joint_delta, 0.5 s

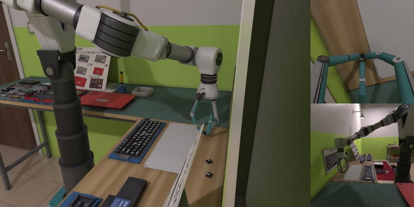R joints 68 12 -96 73 71 -74 -63, 611 18 29, 1 0 -100, -62 78 0, 14, tips 0 -13 199, 12 7 199, -12 7 199. Torso joints 487. Base. Camera 628 -825 474, -24 90 -37, 97 25 -3

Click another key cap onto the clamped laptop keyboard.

R512678440847438486378486t500501500i497499499m502499499 B500500500
